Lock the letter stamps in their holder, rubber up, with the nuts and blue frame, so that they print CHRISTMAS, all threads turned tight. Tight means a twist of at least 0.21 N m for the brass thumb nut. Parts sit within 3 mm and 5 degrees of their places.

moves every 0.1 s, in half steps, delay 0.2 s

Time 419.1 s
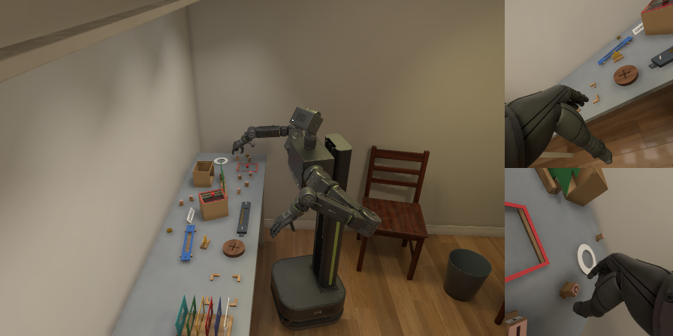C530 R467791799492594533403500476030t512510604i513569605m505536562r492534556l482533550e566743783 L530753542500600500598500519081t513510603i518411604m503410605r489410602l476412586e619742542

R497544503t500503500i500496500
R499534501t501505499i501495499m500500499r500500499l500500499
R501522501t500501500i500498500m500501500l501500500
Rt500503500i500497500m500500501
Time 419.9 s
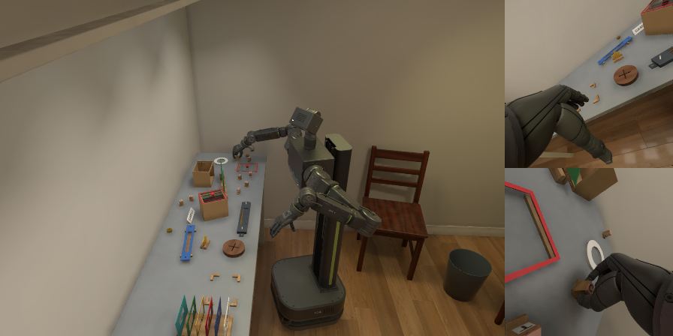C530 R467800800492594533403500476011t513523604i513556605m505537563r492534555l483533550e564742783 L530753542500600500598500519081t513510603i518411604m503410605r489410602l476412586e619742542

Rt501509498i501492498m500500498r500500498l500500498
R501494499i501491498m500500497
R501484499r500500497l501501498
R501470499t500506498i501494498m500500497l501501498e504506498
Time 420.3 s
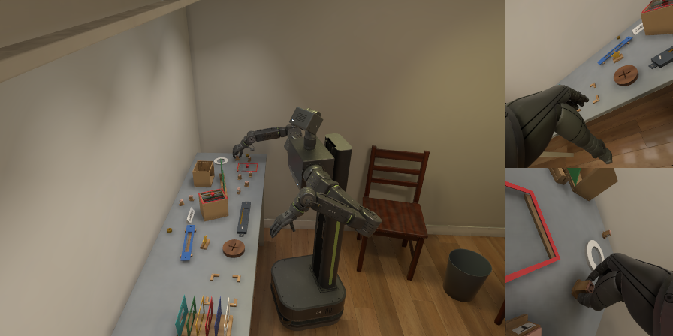C530 R467800800492594533403500476008t513525604i513554605m505537561r492534555l482533549e564742783 L530753542500600500598500519081t513510603i518411604m503410605r489410602l476412586e619742542

R500456500t500504499i501496499r500500498
R500452500t500503499i500497499m500500498r500501498l500500498
R500456500r500501499l500500499
R501468499m500500501r500501500
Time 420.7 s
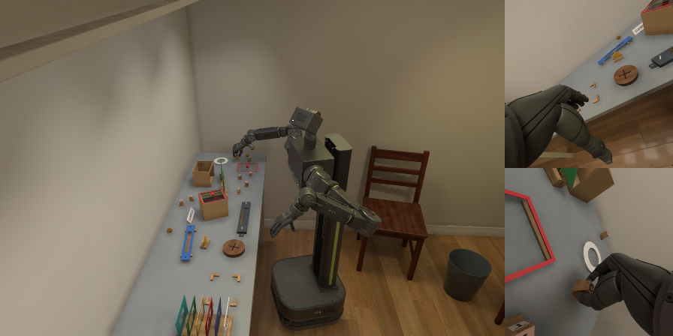C530 R467797800492594533403500476008t513525604i513554605m505537558r492534552l482534547e565743783 L530753542500600500598500519081t513510603i518411604m503410605r489410602l476412586e619742542

Rm500500501l500500501
Rt501505499i501495499
Rt501506499m500500499
Rr500500499l500500499
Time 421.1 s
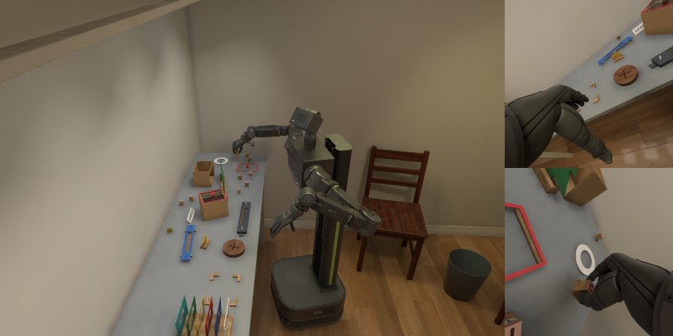C530 R467790800492594533403500476008t513525604i513554605m505537558r492535551l482534546e565742783 L530753542500600500598500519081t513510603i518411604m503410605r489410602l476412586e619742542

hold
R500498500t500504499i500496499
R500488500t500503499i500497499l501500500e497492500 L500490500e500490500
R500472500t500502499m500500501r500500501l501500501e499476499 L500472500e500474500
R500454500i500498500m500500502r500500502e500456500 L501454499e500454500
R501442499t500504499i500496499l500500502e500446500 L501442499e499446499
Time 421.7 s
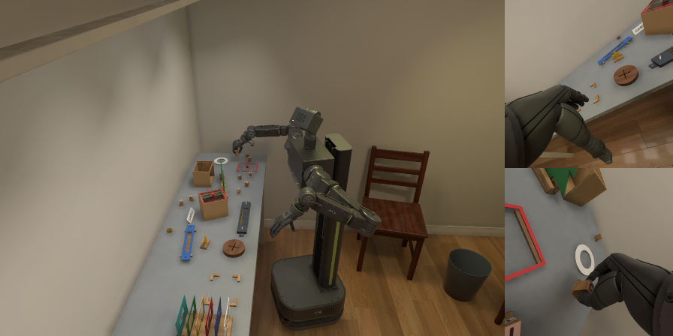C530 R467790800492594533403500476008t513525604i513554605m505537557r492535550l482534545e565742783 L530753542500600500598500519081t513510603i518411604m503410605r489410602l476412586e619742542

R501438499t500507498i501493498m499500500l500500501e500442500 L501440499e499442499
R501444499m500500498r500500498l500500499e500444500 L500446500e501444501
R500462500e499458501 L500462500e503458503
Rt501508498i501492498m500500498l500500498
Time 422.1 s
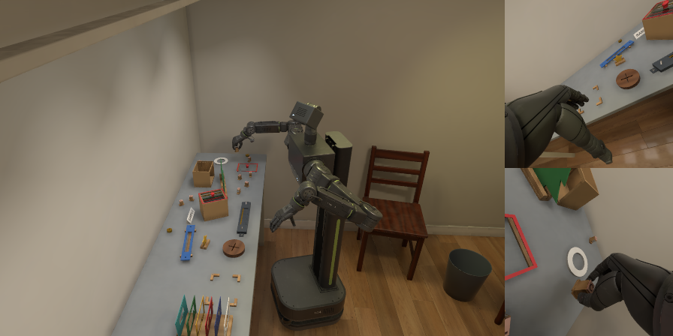C530 R467781800492594533403500476008t513525604i513554605m505537558r492535552l482534547e565734783 L530744542500600500598500519081t513510603i518411604m503410605r489410602l476412586e619734541

Rt501509498i501491498m500500498r500500498l500501498
Rm500500498
Rm500500498r500501498l500501498
Rt501507498i501493498m500501498 L501500499
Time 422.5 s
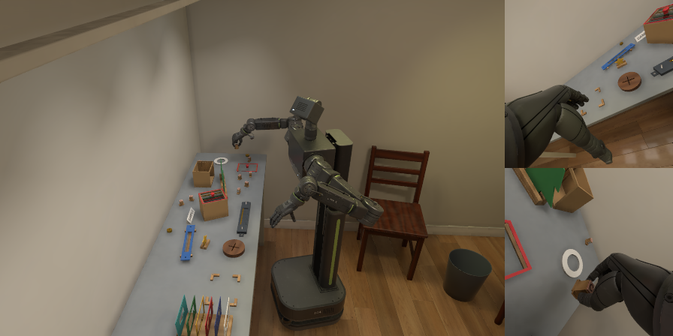C530 R467777800492594533403500476007t513525604i513554605m505537556r492534550l482534545e565729783 L530739542500600500598500519081t513510603i518411604m503410605r489410602l476412586e619729542

Rt501505499i501495499m500501500
R503498497t500503499i500496499m500500501r500500501l501499501
R504496482500494500500i500497499m500499503r500500502l501499502
R506492462500488500500t500502500i500498499m500499503r500499503l501499503
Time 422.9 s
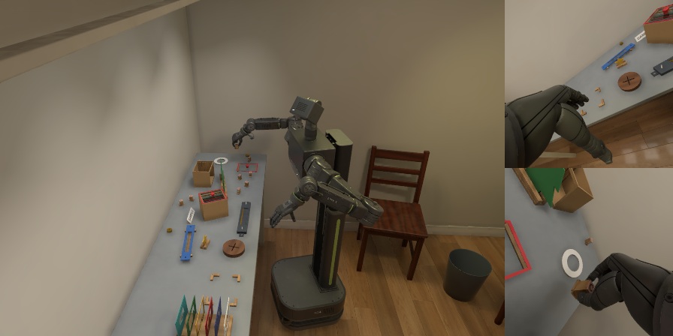C530 R467777800492594533403500476008t513525604i513554605m505538554r492535548l482535543e565729783 L530739542500600500598500519081t513510603i518411604m503410605r489410602l476412586e619729542

R509490439500476500500t500502500m500500504r500499503l500499503
R511488422500466500500t501504499i501496499e517504497
R514486411500458500500t501506499i501494499m500500501e517504497
R513486405499454499500m500500499r499500499l500501499e514506497
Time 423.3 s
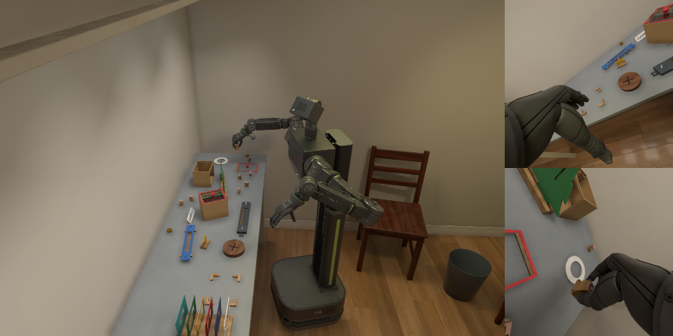C530 R467776793489594533405500468009t513524605i513554605m505536558r492534551l482533547e567729783 L530739542500600500598500519081t513510603i518411604m503410605r489410602l476412586e619729542

R512484401499452499500t500506498i501493498m500500498r499501498e510504498
R512484401499452499500t500505499i501495499e506500500
R513484399500452500500t500504499i500496499
R513486399499452501500t500503499i500497499m500500501r500500501
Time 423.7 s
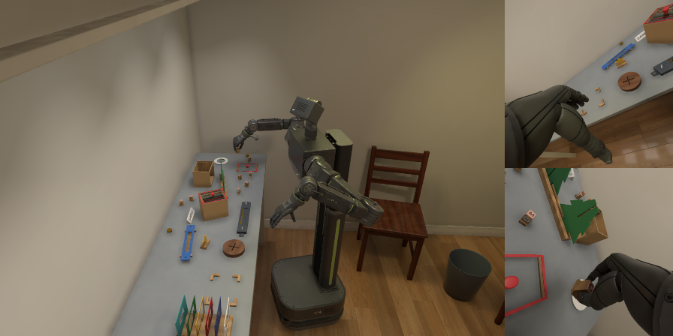C530 R469773777481594529416500445008t513525604i513554605m506537557r491535550l482534546e569730782 L530739542500600500598500519081t513510603i518411604m503410605r489410602l476412586e619729542

R513486399497450500500i500497499l501499501e490500502
R512486401499450499500t500502500i500498500m500500502r500499502e483500503
R512486401499450499500t500504499i500496499e479496505
R512484401500452500500t500507498i501493498m499500500r500500499e473494505
